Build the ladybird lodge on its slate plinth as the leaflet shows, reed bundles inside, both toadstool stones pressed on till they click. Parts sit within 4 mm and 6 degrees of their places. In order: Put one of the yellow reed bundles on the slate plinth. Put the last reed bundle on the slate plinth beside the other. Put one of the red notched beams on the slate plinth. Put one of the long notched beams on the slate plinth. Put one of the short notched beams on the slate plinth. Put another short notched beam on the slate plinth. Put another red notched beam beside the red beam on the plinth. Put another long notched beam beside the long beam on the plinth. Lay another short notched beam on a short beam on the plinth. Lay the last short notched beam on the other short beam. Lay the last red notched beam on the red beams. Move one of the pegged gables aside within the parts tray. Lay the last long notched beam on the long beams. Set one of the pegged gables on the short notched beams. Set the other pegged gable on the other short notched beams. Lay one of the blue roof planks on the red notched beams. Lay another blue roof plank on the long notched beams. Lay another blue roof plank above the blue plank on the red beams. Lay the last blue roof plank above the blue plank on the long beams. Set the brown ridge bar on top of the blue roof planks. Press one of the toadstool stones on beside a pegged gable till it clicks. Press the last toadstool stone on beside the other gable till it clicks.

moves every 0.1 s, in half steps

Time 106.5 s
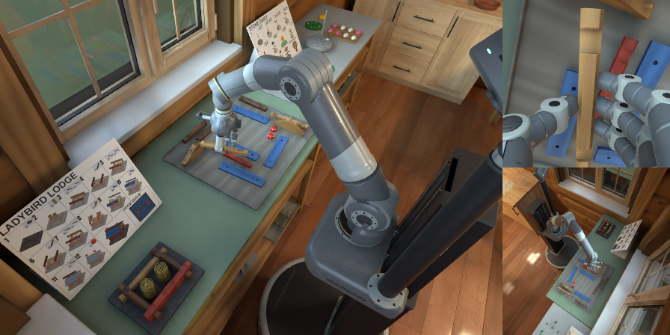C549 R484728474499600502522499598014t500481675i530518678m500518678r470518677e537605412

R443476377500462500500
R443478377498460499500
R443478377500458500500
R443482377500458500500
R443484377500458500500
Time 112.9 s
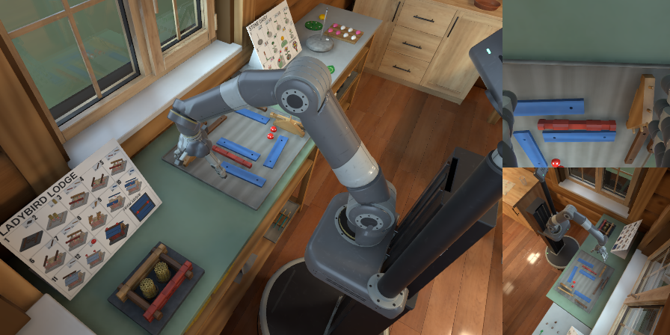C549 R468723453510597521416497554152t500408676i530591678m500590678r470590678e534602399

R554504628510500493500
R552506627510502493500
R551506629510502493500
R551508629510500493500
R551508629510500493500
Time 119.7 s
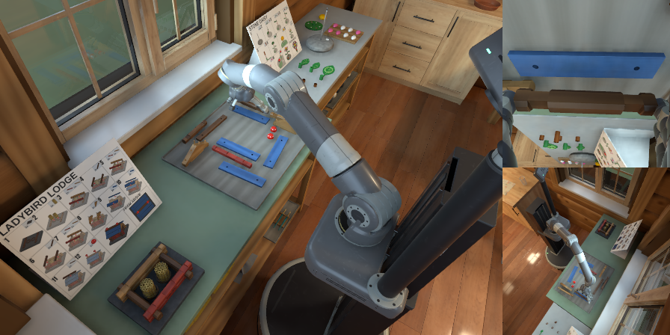C549 R510736554529585544416500555152t500411676i530602674m500586679r470596676e533637443

R458468370
R457470367
R456474369
R456476369
R456480369
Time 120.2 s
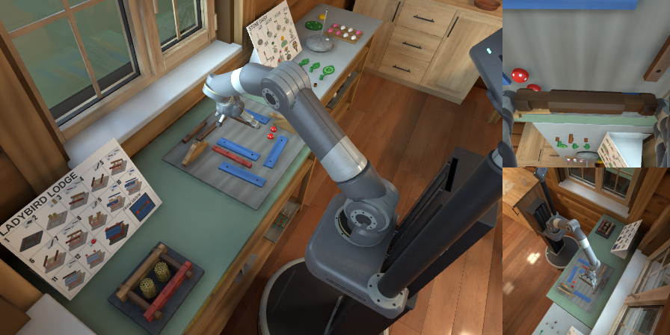C549 R500728521528585544416500554152t500411676i530602674m500586679r470596676e528617419

R456480369
R456482369
R456482369
R454484368
R454486368498500499500
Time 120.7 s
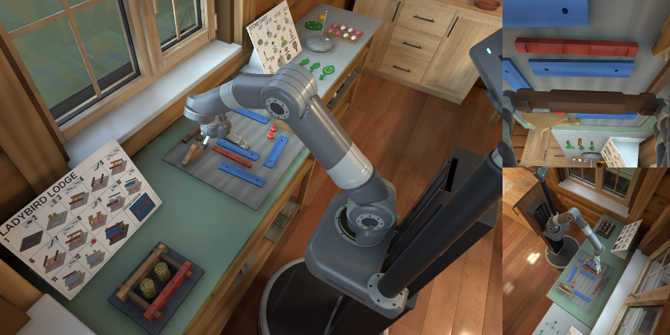C549 R487723482528585544416500555152t500411676i530602674m500586679r470596676e528607398

R456488366
R456488366
R454490368
R454490368
R454492368500500497500
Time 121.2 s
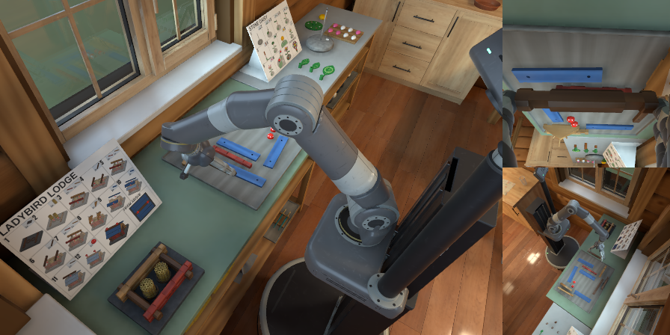C549 R476720449528585544416500554151t500412677i530602674m500586679r470596676e528603381

R456494369
R454498368
R456500369
R456500369
R457502367
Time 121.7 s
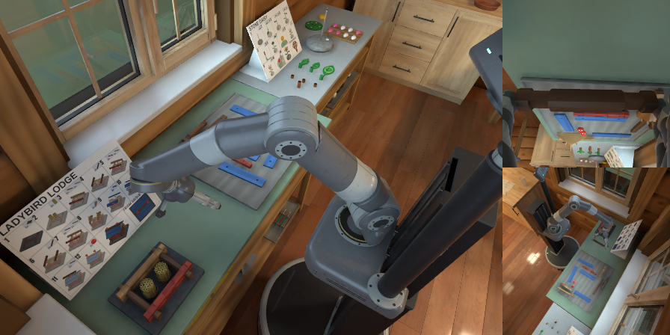C549 R464719412529585544416501554152t500412677i530602674m500587679r470596676e525606367

R459508369
R456512369
R458518373
R460526380499498502500
R467534400
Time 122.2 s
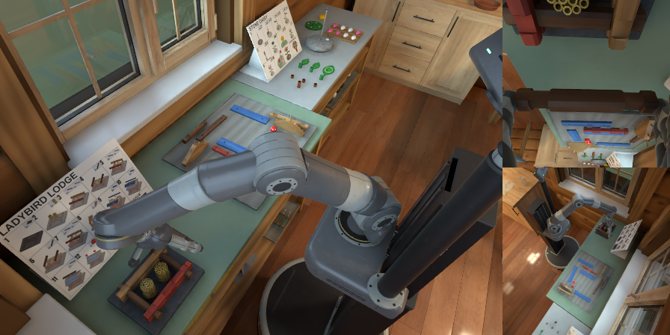C549 R451723373529585544416501554152t500412677i530602674m500587679r470596676e518617353

R477538425
R486536459
R493528482
R500514497
hold
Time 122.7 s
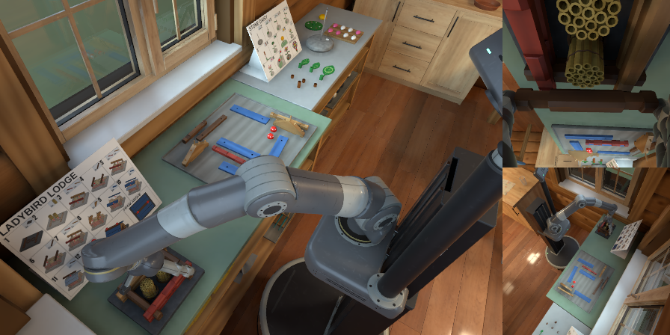C549 R448731362529585544416501554152t500412677i530602674m500587679r470596676e514625348

R500500503
hold
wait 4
R502500501
hold
hold
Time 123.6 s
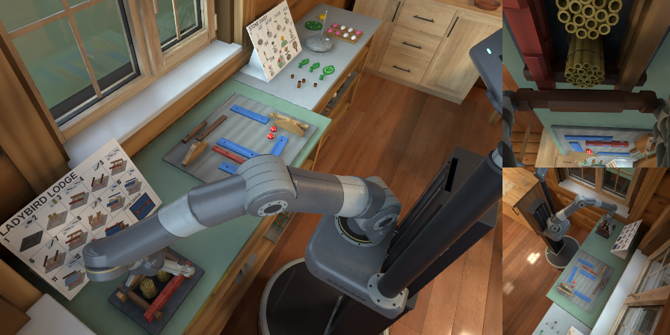C549 R448731362528585544416500554152t500412677i530602674m500587679r470596676e514625348

hold
R503506500502502501500
R506512499503502502500
R506516499503502502500
R503516500
R502512501
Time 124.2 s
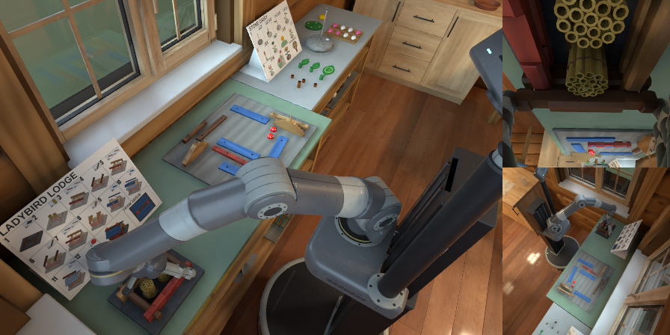C549 R449734362528585545416498555152t500412677i530602674m500587679r470596676e514626347

R500510500
hold
hold
Rt500509503i500504497m500486504r500499500
Rt500503501i500502499m500495502
Rt500499500i500501500m500501500r500501500
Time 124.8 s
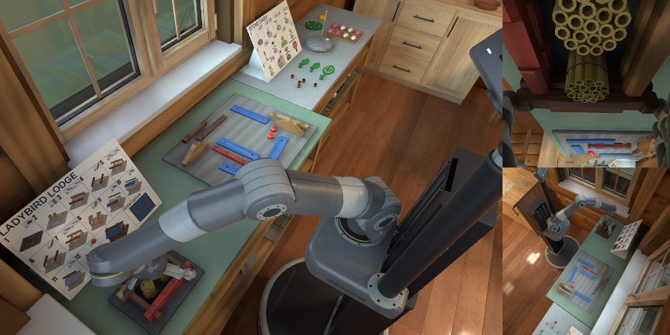C549 R449736362528585545416498555152t500411676i530601674m500587679r470595676e513626347

Rt500498500m500502500r500501500
hold
Ri500499500
Ri500504498r500505497
Ri500503498
Ri500502499
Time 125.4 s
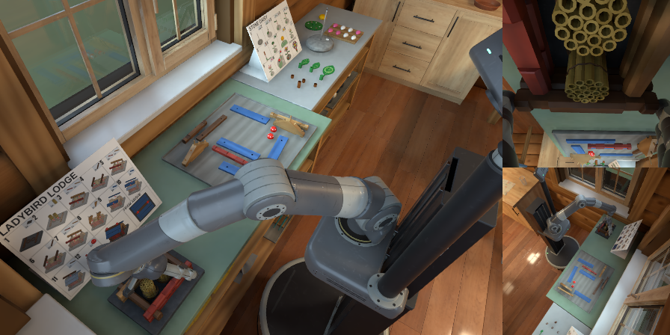C549 R449736362528585545416498555152t500409676i530604673m500590678r470599674e513626347

Ri500501499m500498501r500502499
Rt500501501i500502499
R500498500i500501500
R500488500i500499501m500498501
R500474503i500499500
R502452514i500501499
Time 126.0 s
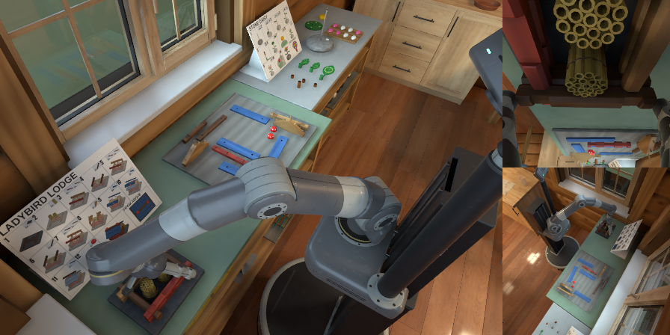C549 R449733362528585545416498555152t500409677i530604673m500588679r470601673e514625348

R503436530497498500500i500507496m500501500r500505497
R502434564494492498500t500499499i500515489m500502499r500514491
R503442600491484496500t500498499i500513491r500516489
R500458623486478495500i500516488r500515489
R503472632484472495500r500511492
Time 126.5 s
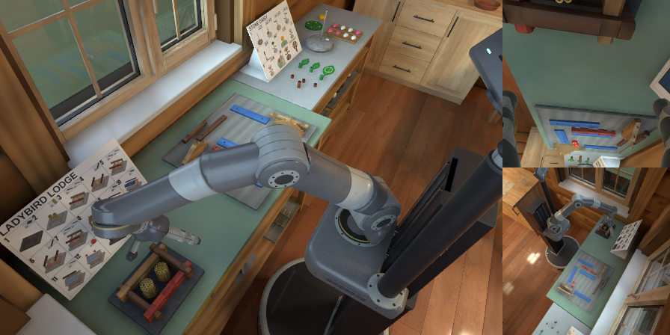C549 R449718383525588542411504545152t500408676i530613667m500590678r470617663e520613359

R502484637484466495500m500501500
R504490638484464495500r500504497
R504496638482462497500i500505496
R504502638482460497500
R502506637482456497500
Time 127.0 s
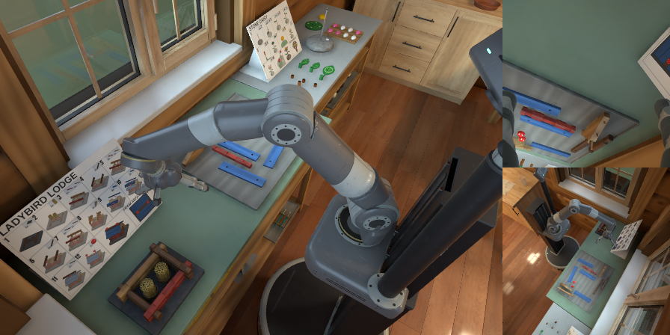C549 R449716416516593534402512513152t500408676i530623659m500591678r470624658e525606381

R502510637483454500500
R504512638484454501500
R504514638484454501500
R502518637486454502500
R502520637488454503500
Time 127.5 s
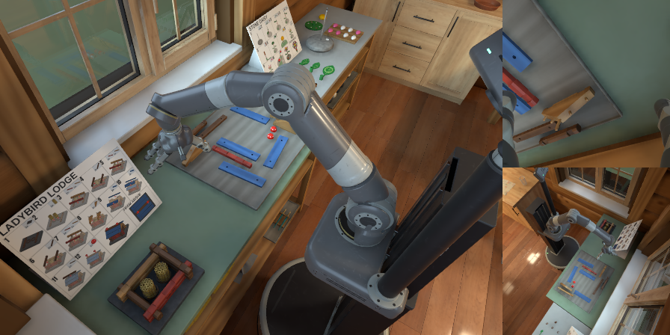C549 R450720458504597523408513464152t500407676i530625657m500591678r470624657e528609405

R504522638489454504500
R502524637489456504500
R503528635491458506500
R502532634492460507500
R502534627494464508500
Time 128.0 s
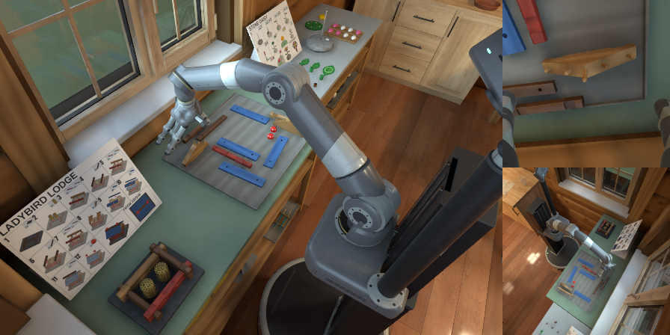C549 R450727495494599512430505428152t500407676i530625657m500591678r470624657e530626432

R501536618495468506500
R500538600498474506500
R499538582498482506500
R499532554499490504500
R500528530
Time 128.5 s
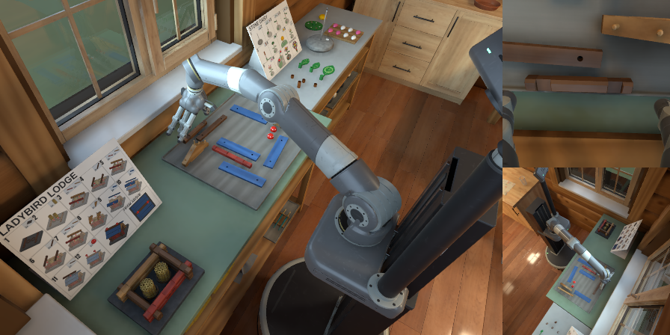C549 R450736520487599506447499415152t500407676i530625657m500591678r470624657e529653447

R497516510
R499504502503500500500
hold
hold
hold
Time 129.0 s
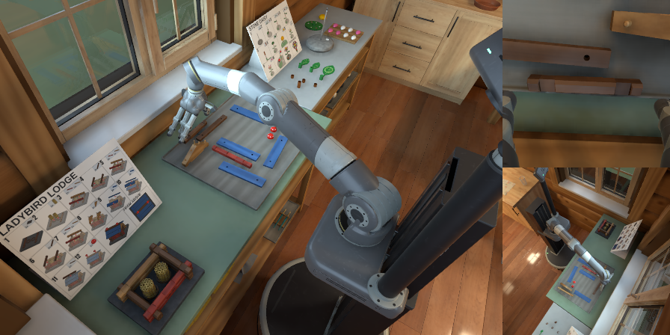C549 R450738521487599507448500415152t500407676i530625657m500591678r470624657e529655448

hold
R498500499
R497500500
hold
hold
hold
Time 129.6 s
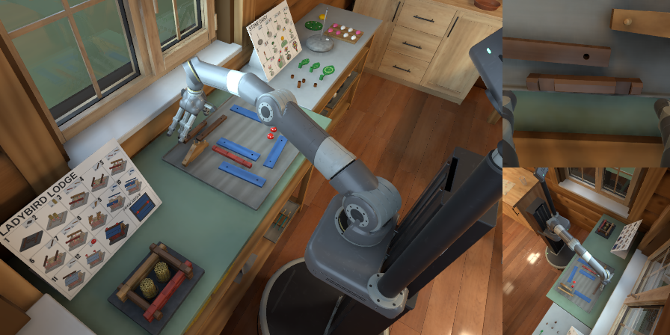C549 R450738521487599507448500415152t500407676i530625657m500591678r470624657e528656448

R501510498
R501522498
R500536500
R502542501
R500536500502498501500
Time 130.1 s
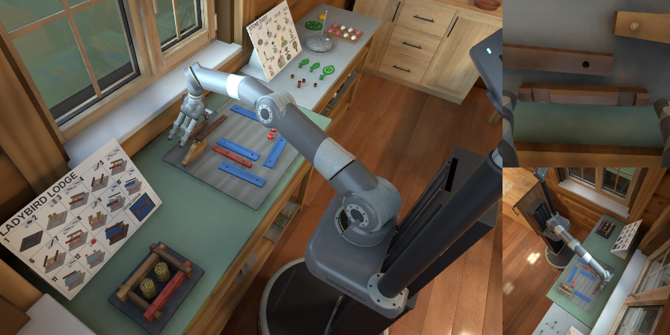C549 R450745521487599507447500415152t500408676i530625657m500591678r470624657e528658448

R500524500
R500512500
hold
hold
Rm500495500
hold
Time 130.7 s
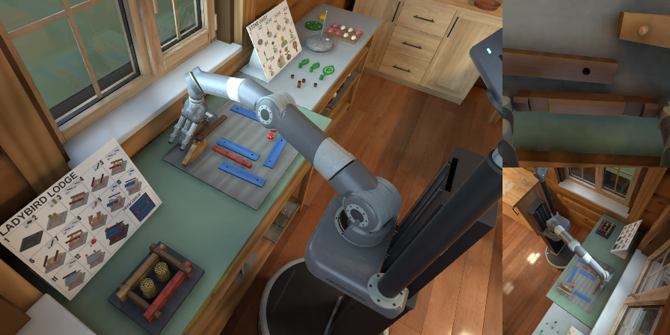C549 R450749521487599508448500414152t500407676i530625657m500590678r470624657e528659449

Rt500501500m500499500
Rt500506503i500497502m500495503r500499501
Rt500511504i500493506m500486505r500495504
Rt500513505i500493506m500480506r500491508
Ri500492506
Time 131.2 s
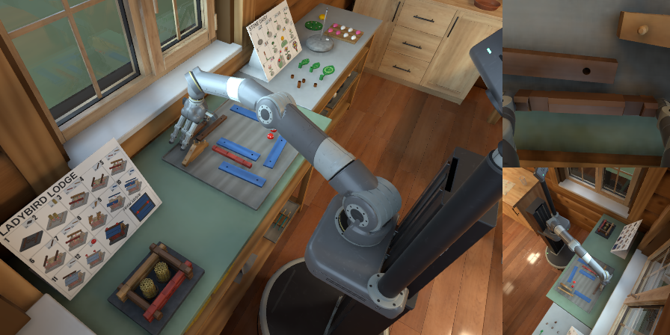C549 R450749521487599508448500414152t500410677i530620661m500587679r470620661e528659449

Ri500492506m500481505r500492506
Ri500492506r500492506
Rt500512504i500492505r500492505
Ri500492505r500493505
Ri500492505
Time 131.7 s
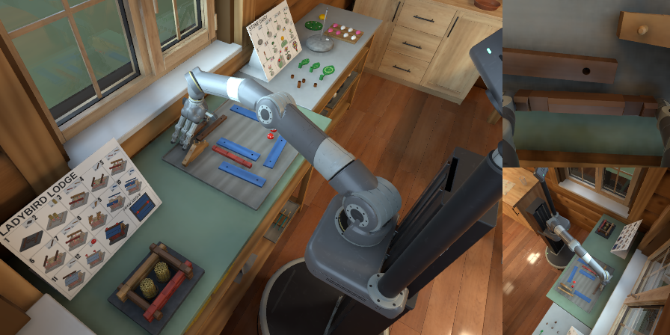C549 R450749521487599508448500414152t500410677i530607670m500587679r470608670e528659449

Ri500492505r500495503
R502494501i500492504r500500499
R502482501498502499500
R499460494r500499501
R497440480500498500500i500497501r500493504
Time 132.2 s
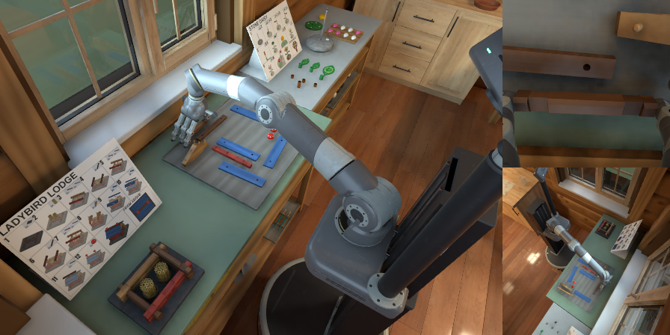C549 R450745521487599507447499415152t500410677i530597675m500586679r470606671e529657448

R497426455500492500500r500494503
R493426422500488497500r500500499
R489434399500482497500r500499500
R485444381500478497500r500496502
R486452372498476496500
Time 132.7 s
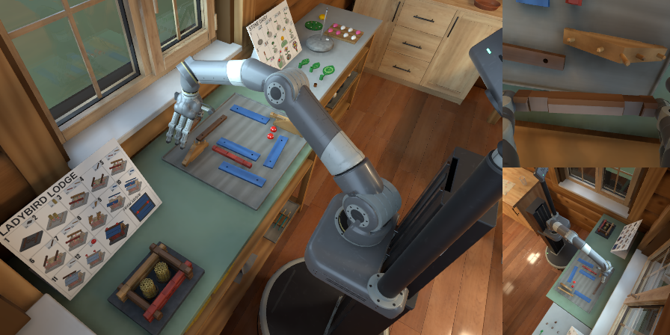C549 R448727499487599506460501409152t500410677i530595676m500587679r470600674e533630438

R487460368498474496500
R485466364497470498500
R485472364497470498500
R484476362497468498500
R484480362497466498500
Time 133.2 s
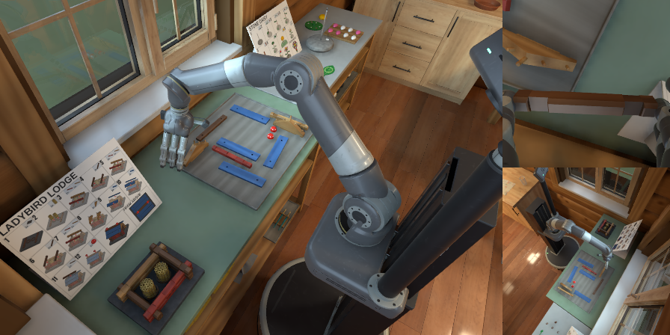C549 R444718462488599502486501401152t500410677i530595676m500587679r470597676e537612424

R485482364497466498500
R484486365497466498500
R484488362497464498500
R485492364498464499500
R485492364498464499500
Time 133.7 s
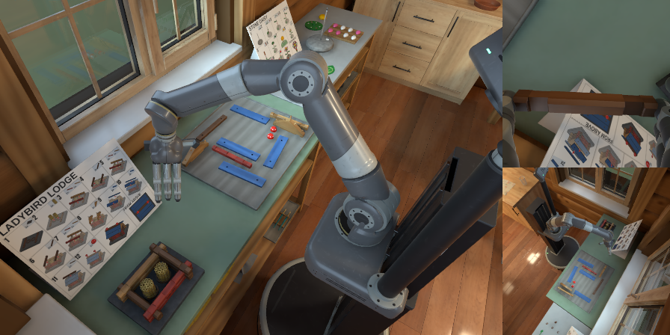C549 R440714424489599497520500402152t500410677i530595676m500587679r470597676e537605412

R485494364497464500500
R485498364497464500500
R485502364497462500500
R484504362497464500500
R485506364496464502500
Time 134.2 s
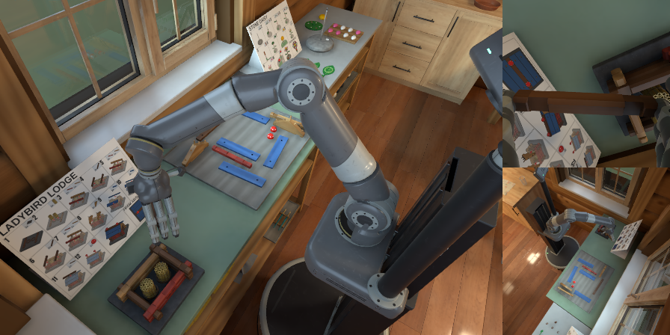C549 R436714386491599492553498415152t500410677i530595676m500587679r470597676e532605403

R485510364498464503500
R485514364498466503500
R485520364498468503500
R488530370498468503500
R488538383499472504500
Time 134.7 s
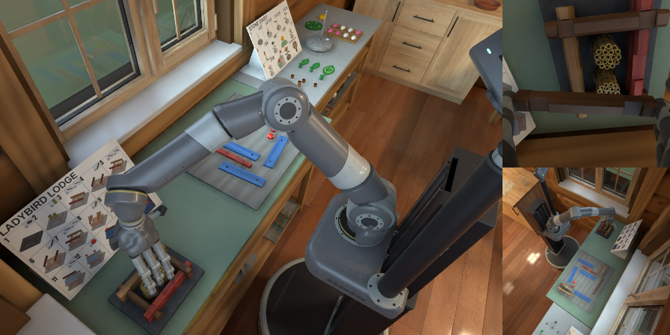C549 R433719349492599488577498436152t500410677i530595676m500587679r470597676e522611392

R490544407499480504500
R494544435499486502500
R496536469
R500526490499498502500
R501512498
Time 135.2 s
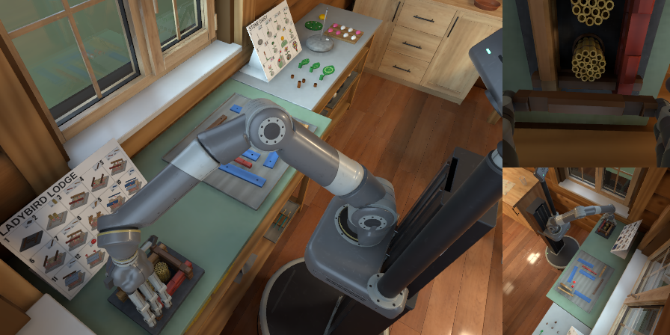C549 R431729333492599487584500446152t500410677i530595676m500587679r470597676e514618385

R502502501
hold
hold
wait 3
R502498501
hold
